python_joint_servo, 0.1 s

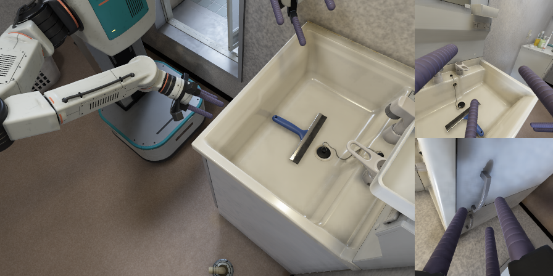R joints 109 50 57 138 11 55 117, 548 -40 754, 67 44 -60, 3 -82 -57, 56. L joints 160 11 -5 118 133 -66 69, 690 154 1014, 74 -67 -7, -61 -71 34, 116. Torso joints 518. Camera 907 -392 1507, -36 29 -89, 75 65 -9
right.servo_j([1.906, 0.871, 0.995, 2.407, 0.190, 0.967, 2.040])
right.gripper.move(0.056)
left.servo_j([2.791, 0.196, -0.086, 2.061, 2.330, -1.153, 1.208])
left.gripper.move(0.116)
torso.move(0.518)

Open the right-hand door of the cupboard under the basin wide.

right.servo_j([1.794, 0.805, 1.013, 2.379, 0.008, 1.086, 2.145])
left.servo_j([2.792, 0.197, -0.086, 2.061, 2.329, -1.154, 1.208])
